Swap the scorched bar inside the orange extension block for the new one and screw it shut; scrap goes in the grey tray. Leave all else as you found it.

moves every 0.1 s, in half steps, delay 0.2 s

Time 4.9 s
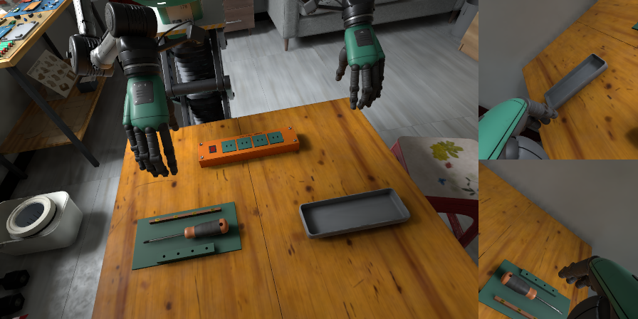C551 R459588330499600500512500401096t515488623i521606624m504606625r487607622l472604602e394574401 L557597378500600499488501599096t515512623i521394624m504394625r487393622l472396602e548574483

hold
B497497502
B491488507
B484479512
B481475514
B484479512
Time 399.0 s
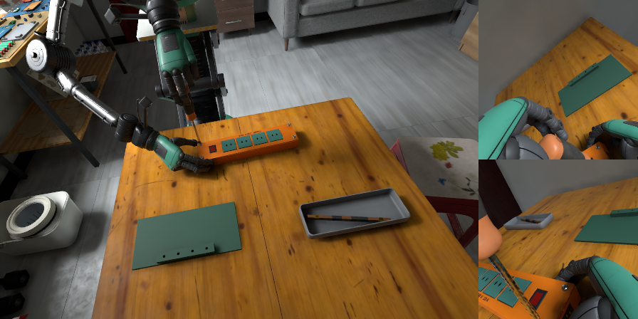C551 R460635367575556537543501410068t515507624i523592625m506590625r490543556l478542551e350581419 L456586370504600498494502600024t516473624i523435625m506433626r490457556l479462554e527501419

L504504506500604500500e547496543
L503504503499588502500
L503504503501570503500
L502504501501558503500
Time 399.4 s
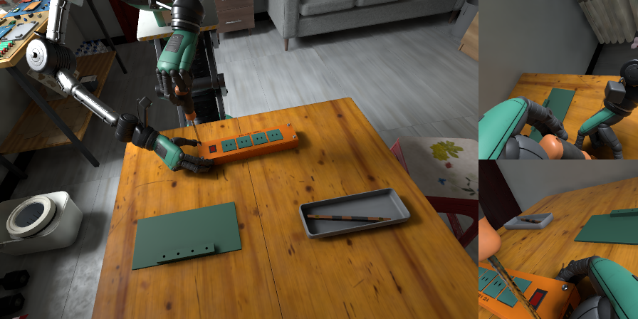C551 R460635367575556537543501410068t515507624i523592625m506590625r490543556l478542551e350581419 L456586371502600496565502576024t516473624i523435625m506433626r490457556l479462554e537500427

L503504499499554502500e518528503
L503504499499558502500e540580501
L504504501499564502500e540612497
L504504501501570503500e528614494
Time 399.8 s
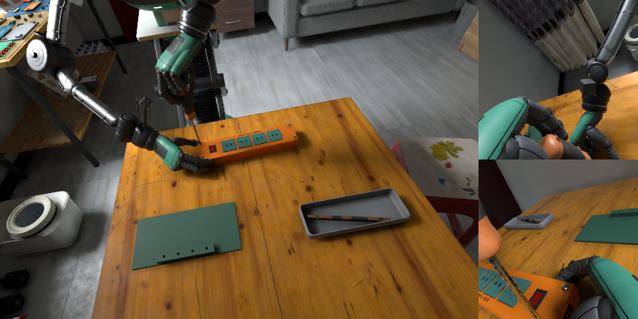C551 R460635367575556537543501410068t515507624i523592625m506590625r490543556l478542551e350581419 L457586371500600496589502545024t516473624i523435625m506433626r490457556l479462554e541505428

L504504500502580501500
L504504500502596501500
L502504501501608503500
L502504501501612503500
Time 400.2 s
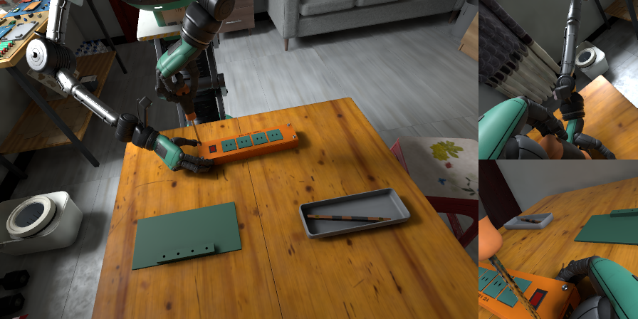C551 R460635367575556537543501410068t515507624i523592625m506590625r490543556l478542551e350581419 L458586371498600497599501487024t516473624i523435625m506433626r490457556l479462554e542524425

L503504499501612503500e419522439
L503504497500612500500
L501502496500606500500e407500447
L499502497500594500500e414492457
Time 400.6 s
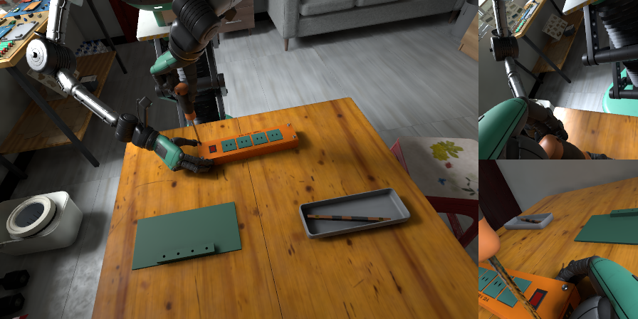C551 R461635367574556537543501410068t515507624i523592625m506590625r490543556l478542551e351581419 L458586371496600499569502428024t516473624i523435625m506433626r490457556l479462554e528529413

L501502498501576498500
L501502498501558498500
Ri500484500 L500498500501536498500
L500490500
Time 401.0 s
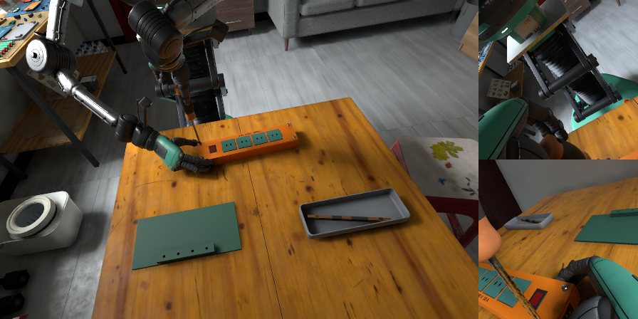C551 R460635367575556537543501410068t515507624i523592625m506590625r490543556l478542551e350581419 L458586370496600502518503402024t516473624i523435625m506433626r490457556l479462554e514528407

L500486500500496500500
L500488500500480500500e517490507
L501496503498462499500e532494511
L501498503498440499500
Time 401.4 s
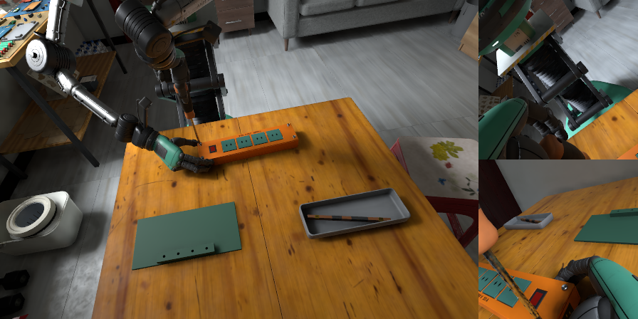C551 R460635367575556537543502410068t515507624i524592625m506590625r490543556l478542551e350581419 L458585370496600502524502403024t516473624i523435625m506433626r490457556l479462554e513528407

L499500504500416500500
L499498504500398500500
L499498504500388500500e595498558
L499498504500382500500
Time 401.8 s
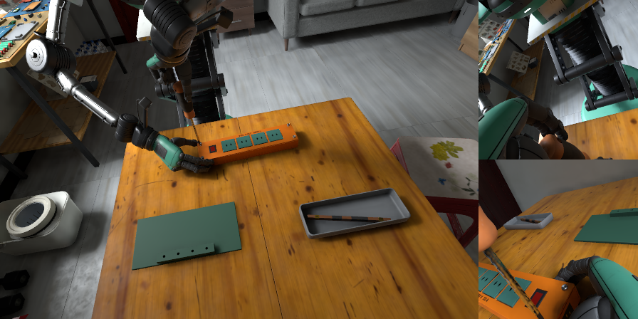C551 R460635367575556537543502410068t515507624i524591625m506590625r490543556l478542551e350581419 L458585371497600499575501434024t516473624i523435625m506433626r490457556l479462554e527528413

L497498501499384502500e580476564
L497498501499392502500
L497498501499400502500e543454548
L496498500497412501500
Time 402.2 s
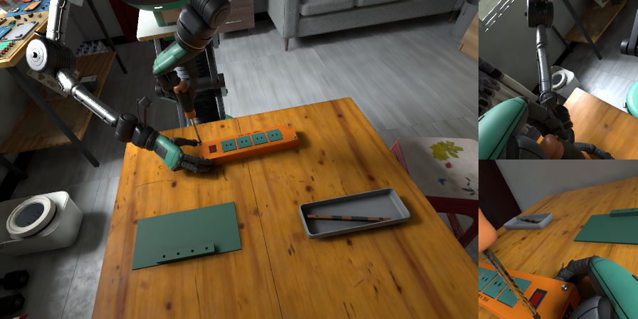C551 R460635367575556537543502410068t515507624i524592625m506590625r490543556l478542551e350581419 L457585371499600497600501506024t516473624i523435625m506433626r490457556l479462554e542524425

L496498500498422499500
L497498501500428500500
L497498501500430500500
L497498501498428499500
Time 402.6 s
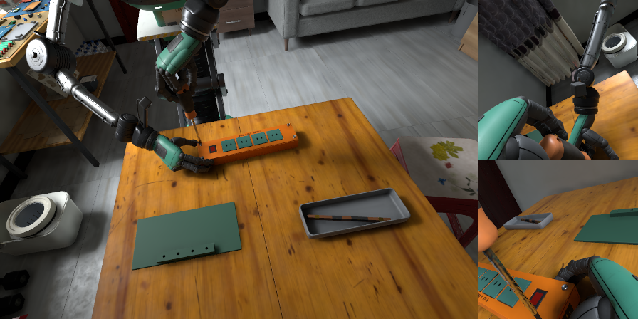C551 R460635367575556537543502410068t515507624i524592625m506590625r490543556l478542551e350581419 L457585371501600497585501552024t516473624i523435625m506433626r490457556l479462554e545514430

L496498499498426499500
L497498497498416499500
L497498497501400498500
L498500495501388498500
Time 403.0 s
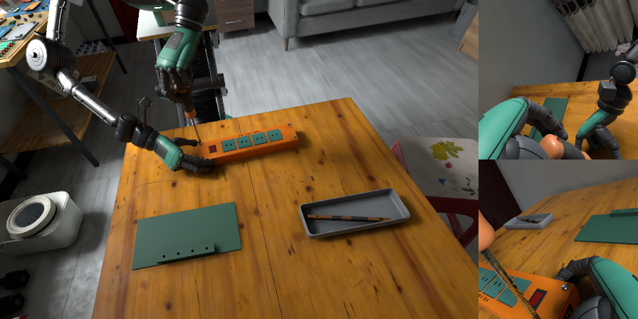C551 R460635367575556537543502410068t515507624i524592625m506590625r490543556l478542551e350581419 L457585371502600497548502588024t516473624i523435625m506433626r490457556l479462554e542511427

L498498495499384497500e415498433
L500498496499382497500
L501498496500382496500e401510441
L503500499501382496500e402516450
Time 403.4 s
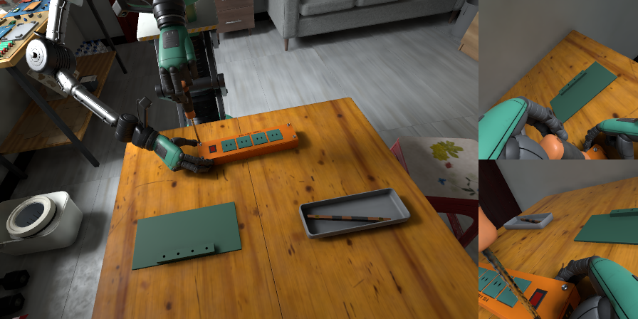C551 R460635367575556537543502410068t515507624i524592625m506590625r490543556l478542551e350581419 L456584370503600499471502596024t516473624i523435625m506433626r490457556l479462554e527512415

L502500501501382496500e404504461
L502500501501384496500e411504470
L502498501503388497500e419494480
L502500501503398499500e434488488
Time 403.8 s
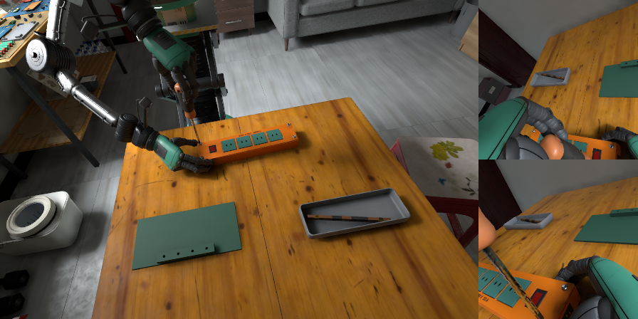C551 R460635367575556537543502410068t515507624i524592625m506590625r490543556l478542551e350581419 L457585369503600501410502544024t516473624i523435625m506433626r490457556l479462554e509513407

L502496501503412499500e446480495
Rt502529497 L501498503503432499500e464488498
L502496501500450500500e477492499
L502498501500470500500
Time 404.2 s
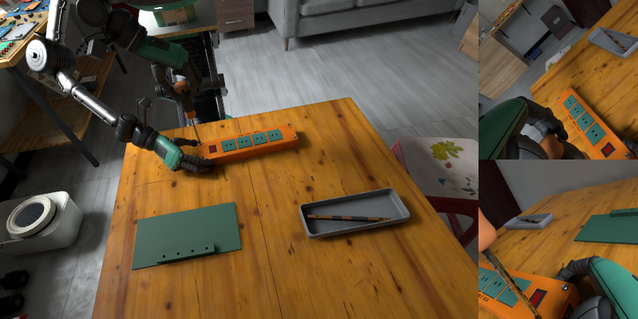C551 R460635367574556537543502410068t515507624i524591625m506590625r490543556l478542551e350581419 L457585369502600504402502478024t516473624i523435625m506433626r490457556l479462554e498511406

hold
L499500502
hold
hold
